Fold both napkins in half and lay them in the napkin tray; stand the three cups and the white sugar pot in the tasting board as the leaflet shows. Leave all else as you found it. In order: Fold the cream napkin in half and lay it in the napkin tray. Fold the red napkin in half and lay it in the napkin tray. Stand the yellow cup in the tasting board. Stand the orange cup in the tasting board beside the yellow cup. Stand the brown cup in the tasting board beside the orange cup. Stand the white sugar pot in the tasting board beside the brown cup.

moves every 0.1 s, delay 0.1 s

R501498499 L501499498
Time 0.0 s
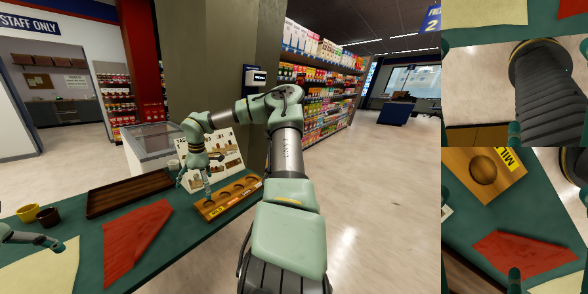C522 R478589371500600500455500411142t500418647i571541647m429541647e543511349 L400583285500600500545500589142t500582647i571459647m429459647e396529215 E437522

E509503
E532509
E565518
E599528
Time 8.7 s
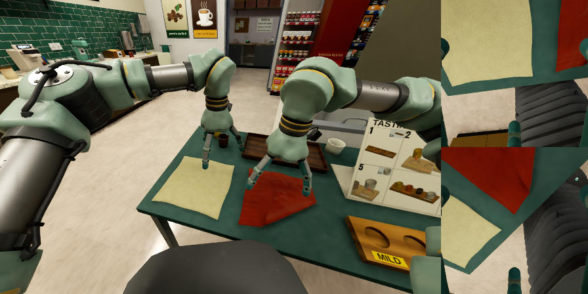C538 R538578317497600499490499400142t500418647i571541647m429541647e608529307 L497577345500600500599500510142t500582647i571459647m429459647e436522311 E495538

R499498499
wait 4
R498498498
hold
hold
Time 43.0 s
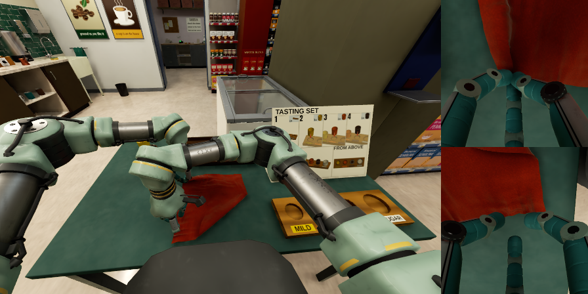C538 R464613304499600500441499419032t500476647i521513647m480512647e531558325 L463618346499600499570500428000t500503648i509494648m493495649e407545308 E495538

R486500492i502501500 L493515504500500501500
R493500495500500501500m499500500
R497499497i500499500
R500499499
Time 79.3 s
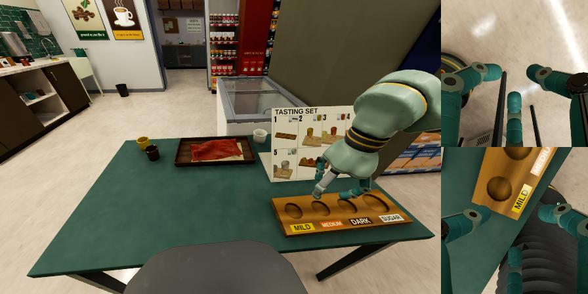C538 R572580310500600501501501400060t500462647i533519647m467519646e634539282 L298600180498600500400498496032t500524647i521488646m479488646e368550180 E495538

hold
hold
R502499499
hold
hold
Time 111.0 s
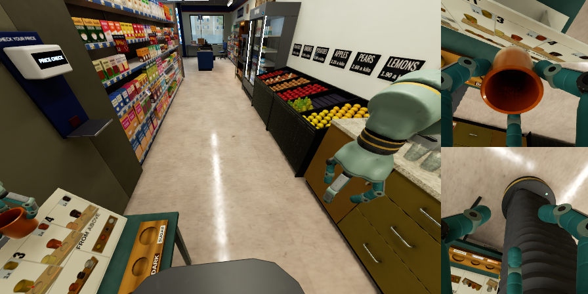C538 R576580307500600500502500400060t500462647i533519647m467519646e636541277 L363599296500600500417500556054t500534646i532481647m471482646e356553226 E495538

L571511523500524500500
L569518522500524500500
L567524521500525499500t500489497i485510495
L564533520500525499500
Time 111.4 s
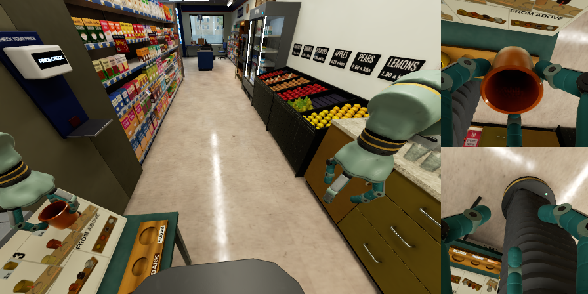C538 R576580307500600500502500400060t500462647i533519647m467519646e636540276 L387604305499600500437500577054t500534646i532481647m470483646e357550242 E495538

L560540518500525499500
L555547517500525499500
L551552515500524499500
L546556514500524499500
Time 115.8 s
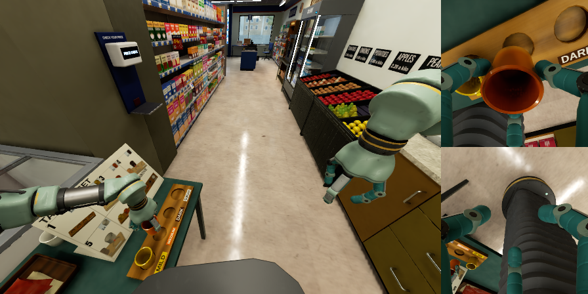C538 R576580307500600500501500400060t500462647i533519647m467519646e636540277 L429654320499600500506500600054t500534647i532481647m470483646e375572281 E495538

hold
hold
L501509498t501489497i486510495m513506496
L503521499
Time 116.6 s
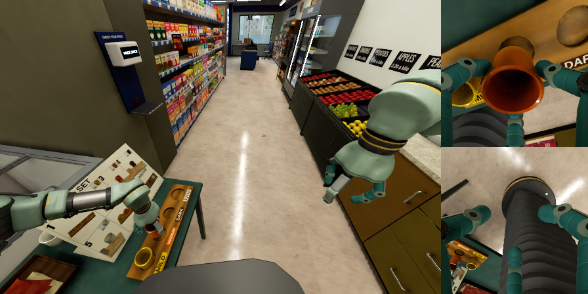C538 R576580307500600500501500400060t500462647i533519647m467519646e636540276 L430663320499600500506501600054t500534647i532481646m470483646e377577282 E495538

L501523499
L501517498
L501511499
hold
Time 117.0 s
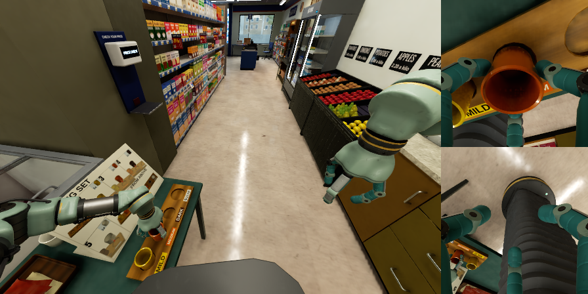C538 R576580307500600500502500400060t500462647i533519647m467519646e636540276 L430672320500600500506500600054t500534647i532481646m470483646e380582282 E495538

L500502498
hold
hold
L499499498t500494498i492505498m506503498
L499498498t500499500i499500500m500500501
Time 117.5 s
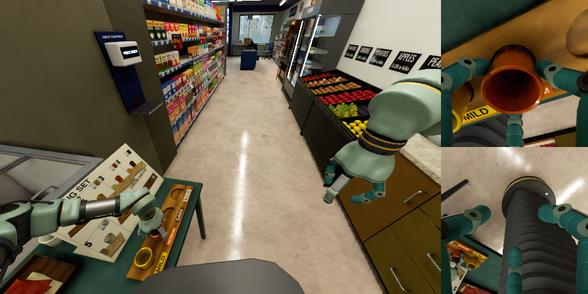C538 R576580307500600500501500400060t500462647i533519647m467519646e636540276 L430673320500600500506500600054t500534647i532482646m470483646e380583282 E495538

L499496498t500501500i501499500m499499500
L500493499t500502500i502498500m498498500
L500484499t500503500i503498500m497498500
L500472499t500508500i507496500m493496500
L500456499t500516499i512493500m487493500
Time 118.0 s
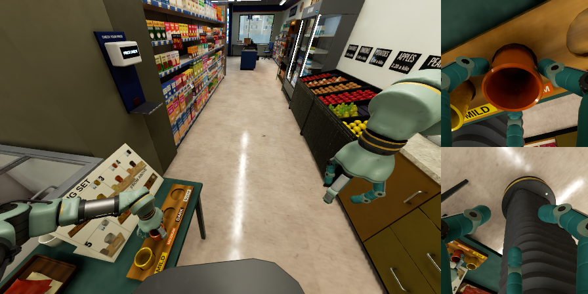C538 R576580307500600500502500400060t500462647i533519647m467519646e636540276 L430672320500600500506500600060t500538647i535480647m468482647e380582282 E495538

L500443500t500513500i509495500
L500433499t500507500
L499427499m497498500
L500424499
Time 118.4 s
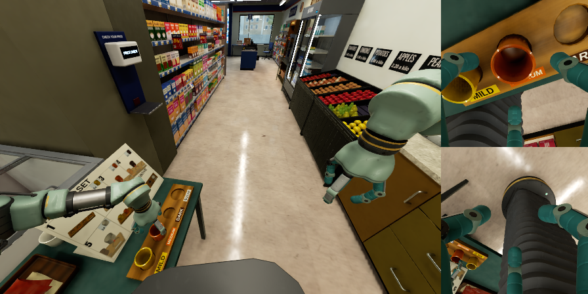C538 R576580307500600500502500400060t500462647i533519647m467519646e636540276 L430657320500600500505500600086t500552647i544474647m456475647e376574281 E495538

L500423499e493454500
L500423498
L500423498
L500423498
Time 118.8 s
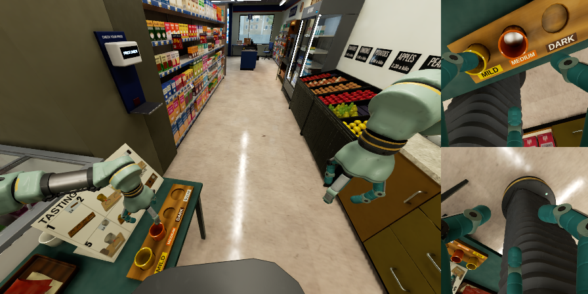C538 R576580307500600500502500400060t500462647i533519647m467519646e636540276 L430631320500600500506500600087t500552647i545474647m456474647e373557281 E495538

L499423498
L496425494500498500500
L491430487500496500500
L480449471500489500500
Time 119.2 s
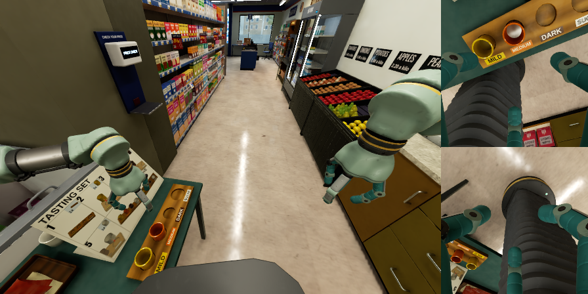C538 R576580307500600500502500400060t500462647i533519647m467519646e636540276 L430611320500600500505500600087t500552647i545474647m456474647e373548279 E495538

L469469457500484500500
L459486445500479500500
L455494440500477500500
L454498438500476500500
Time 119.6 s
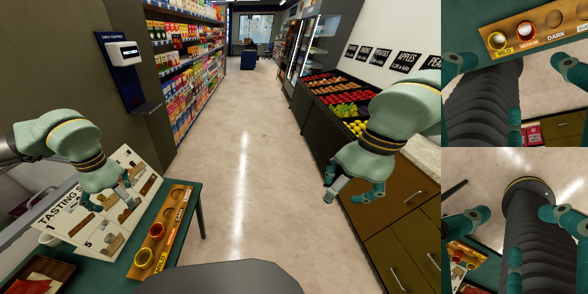C538 R576580307500600500502500400060t500462647i533519647m467519646e636540276 L422598309499600501491499600087t500552647i545474647m456474647e366542267 E495538

L454499438499475500500
L455499438499475500500
L455499438500475500500
L455499438500476500500
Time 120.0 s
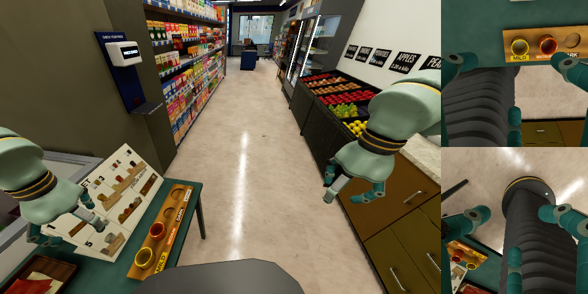C538 R576580307500600500501500400060t500462647i533519647m467519646e636540276 L407597288500600501463499593087t500552647i545474647m456474647e356549236 E495538

L455499438500476501500
R500499499 L455500438500476501500
L455500438500476501500e514530415
L455499438500476500500e521527415
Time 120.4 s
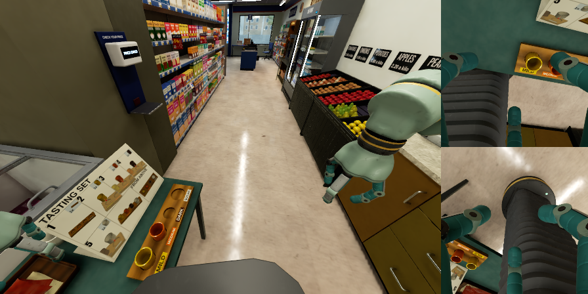C538 R576580307500600500502500400060t500462647i533519647m467519646e636540277 L395597272499600501443499582087t500552647i545474647m456474647e356555215 E495538

L456499438500476500500e528517417
L456499438499475500500e533505418
L456499437499475501500e537499424
L455499437499475501500
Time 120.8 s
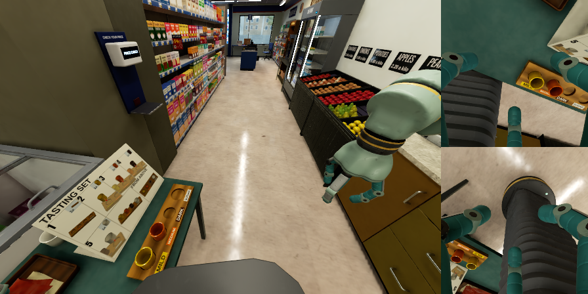C538 R576581308500600500502500400060t500462647i533519647m467519646e636540277 L379598251500600501421499562087t500552647i545474647m456474647e367562183 E495538

L455499437500476501500
L454498438500476501500
L454498438500476501500
L455498437499476501500e536493461
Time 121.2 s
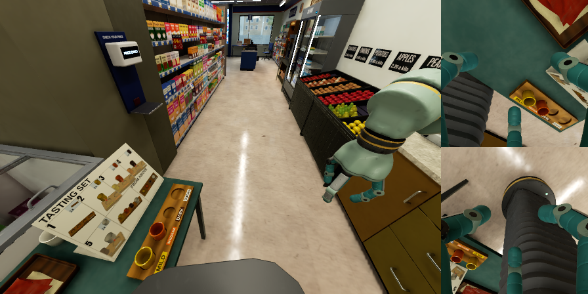C538 R576580308500600500502500400060t500462647i533519647m467519646e636540277 L367597235499600501409499542087t500552647i545474647m456474647e377561168 E495538

L455499437499476501500e532494468
L455499437499476501500e527495475
L455500437500475501500
L455499437500475501500
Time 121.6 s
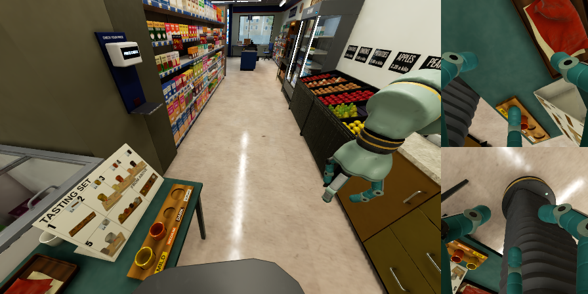C538 R576580308500600500502500400060t500462647i533519647m467519646e636540278 L353598216499600501402499518087t500552647i545474647m456474647e387559158 E495538

L455499438500475501500
L455499438499476501500
L455499438499476501500e501493499
L455499438499476501500e497494502
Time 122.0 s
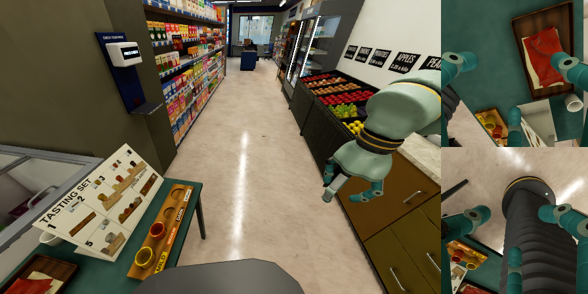C538 R576580308500600500502500400060t500462647i533519647m467519646e636540278 L339598197499600500400499491087t500552647i545474647m456474647e392557154 E495538

L455500438500476501500e492495506
L456505440500476501500e487497510
L459513444499478501500e486503513
L470532458499484501500
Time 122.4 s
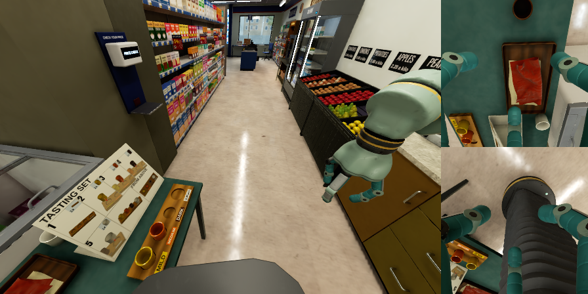C538 R576580308500600500502500400060t500462647i533519647m467519646e636540278 L325598178498600500406498466087t500552647i545474647m456474647e390555155 E495538

L482551474499490501500e493527507
L492565487
L497572495
L500574498e503541504
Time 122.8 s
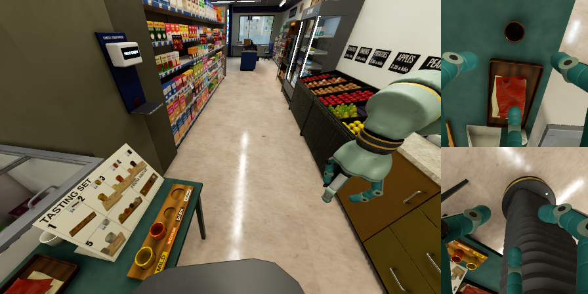C538 R576580308500600500502500400060t500462647i533519647m467519646e636540278 L317611167498600499412498453087t500552647i545474647m456474647e387561158 E495538

L501575500e501538506
L501575500e501535508
L501574501
L501571501e498533513
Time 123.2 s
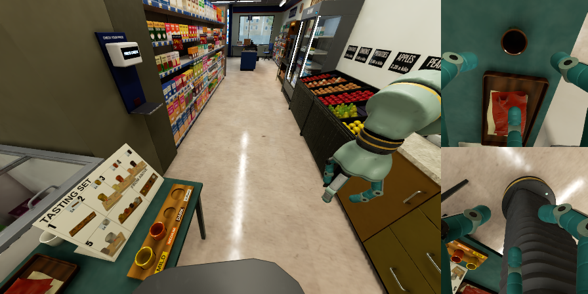C538 R576580308500600500502500400060t500462647i533519647m467519646e636540278 L317634167498600499412498452087t500552647i545474647m456474647e388573160 E495538

L501565501
L501553500
L501540500
L501524499
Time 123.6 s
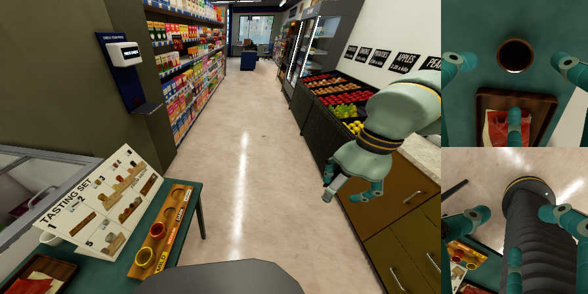C538 R576580308500600500502500400060t500462647i533519647m467519646e636540278 L317657167498600499412498452087t500552647i545474647m456474647e387585165 E495538

L501512499
hold
hold
hold
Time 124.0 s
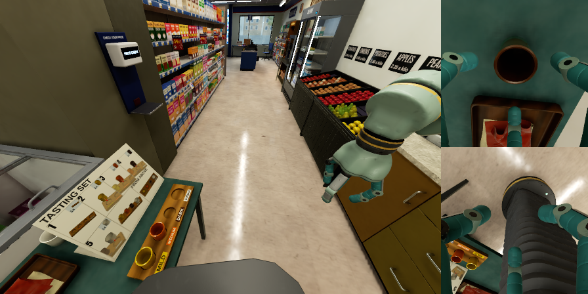C538 R576580308500600500502500400060t500462647i533519647m467519646e636540278 L317662167498600499412497452087t500552647i545474647m456474647e387587166 E495538

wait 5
L499507501t500495500i496503500m504502500
L498517502
L497528502t500495500i496502500m504502500
L498534501t500495500i496502500m504502500
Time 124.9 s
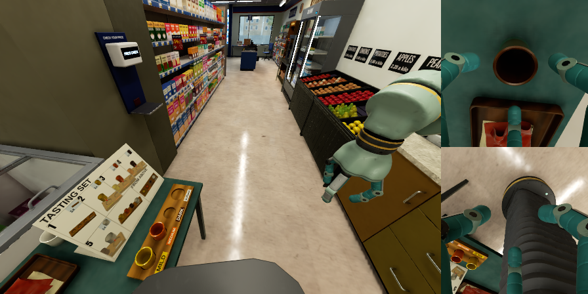C538 R576580308500600500502500400060t500462647i533519647m467519646e636540278 L317664167497600499412497452081t500548647i542476647m458476647e386588167 E495538

L499533500t500495500i496502500m504503500
L500527500t500495500i496502500m504503500
L501517500t500495500i496502500m504503500
Lt500495500i496502500m505502500
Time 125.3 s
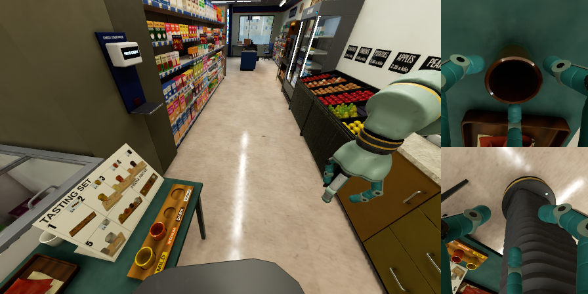C538 R576580308500600500502500400060t500462647i533519647m467519646e636540278 L316674168498600499412497452071t500543647i538478647m462478647e384593173 E495538

L501503499t500495500i496503500m505502500
Lt500494500i496503500m505502500
Lt500494500i496503500m505503500
Lt500499500i495502500m505503500
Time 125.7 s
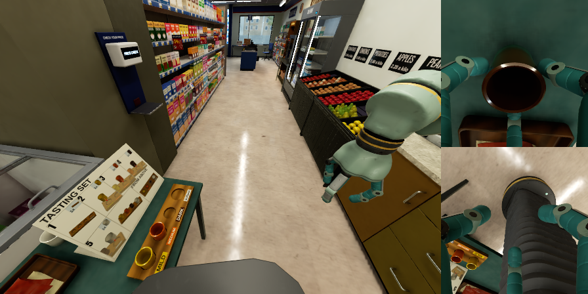C538 R576580308500600500502500400060t500462647i533519647m467519646e636540278 L316676168497600499412497452058t500536647i534481647m468481647e384595174 E495538

Li500500499m505503500
L501497499t500496499i497502499m503502499
L501488499t500490498i492505498m508504498
L500475499t500487496i485509496m512507495
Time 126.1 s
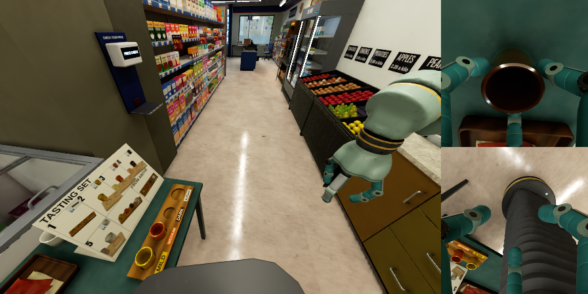C538 R576580308500600500502500400060t500462647i533519647m467519646e636540278 L316676168498600499412497452056t500535647i534481647m470483647e384595174 E495538

L500456499t500487496i484510495m514509495e507479478
L501441499
L501430499
L501424499
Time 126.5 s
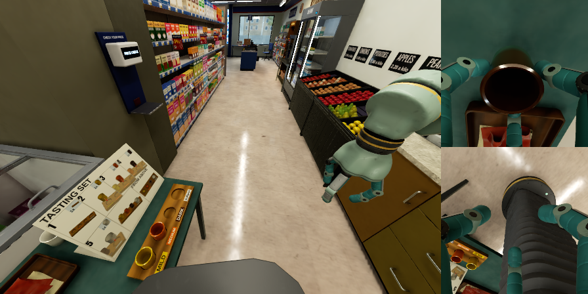C538 R576580308500600500502500400060t500462647i533519647m467519646e636540278 L316664168497600499412497452054t500533647i533481646m471483647e386589169 E495538

L501422499e504454478
L501421500e502453482
L501421500e501453486
L501421500
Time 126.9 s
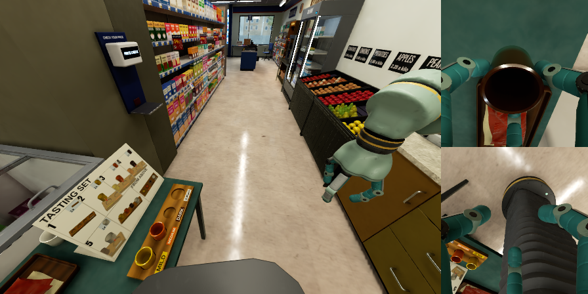C538 R576580308500600500502500400060t500462647i533519647m467519646e636540278 L316637167497600499412497452054t500533647i533481646m471483647e387572160 E495538

L501421500
L501421500
L504422504501501500500
L508426510500504500500e502455498
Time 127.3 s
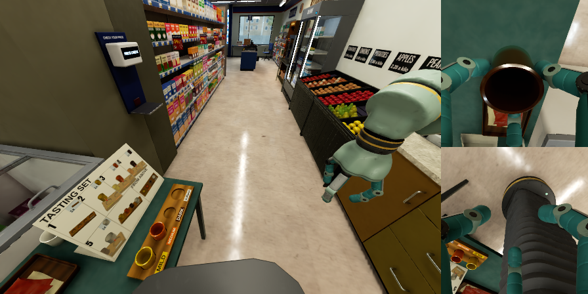C538 R576580308500600500502500400060t500462647i533519647m467519646e636540278 L316613168497600499412497453054t500533647i533481646m471483647e387556158 E495538

L518442525500510500500e509467494
L528460541500515500500i485511495m514508495
L537477553500520500500
L542488559500522499500
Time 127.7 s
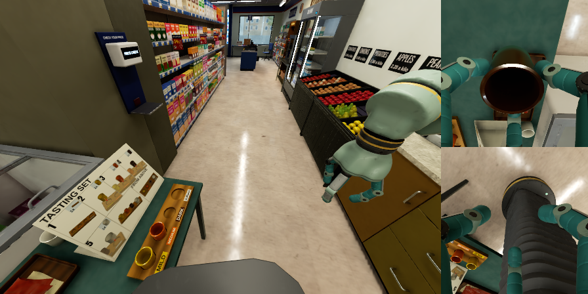C538 R576580308500600500502500400060t500462647i533519647m467519646e636540278 L321599176497600499408497462054t500533647i533481646m471483647e389548157 E495538

L544495562500524499500
L545498563501524499500e502504498
L545499563501524500500e498506501
L545499563501524500500e492506506
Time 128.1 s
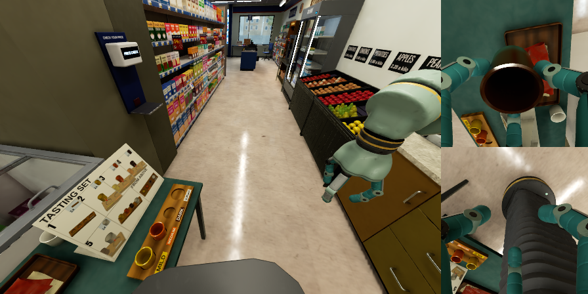C538 R576580308500600500502500400060t500462647i533519647m467519646e636540278 L334597195497600499401497486053t500533647i533481646m472483647e392546154 E495538

L544498563501524500500e487506510
L544498563501524499500e481504516
L544498563501525499500e477504520
L545499563500525499500e472504526
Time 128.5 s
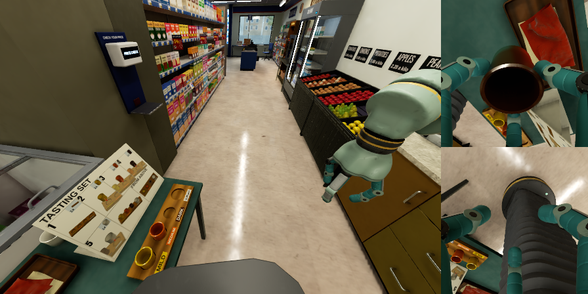C538 R576580308500600500502500400060t500462647i533519647m467519646e636540278 L348597218497600500401497515053t500533647i533481646m472483646e387548158 E495538

L545498563500525500500e468507531
L544498563500524500500e464506539
L544498562501524500500
L544498562501524499500
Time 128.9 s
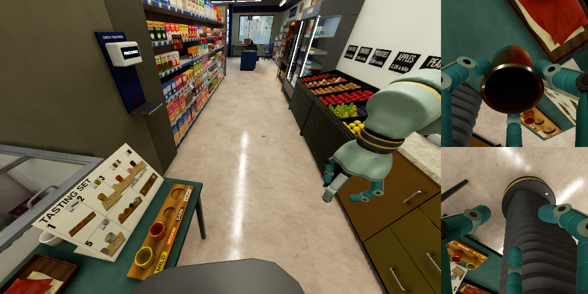C538 R576580308500600500502500400060t500462647i533519647m467519646e636540277 L360597235497600501407497537053t500533647i533481646m472483646e379549166 E495538

L544499562501524499500
L544499562500524500500
L544498562500524500500
L545498563500524500500
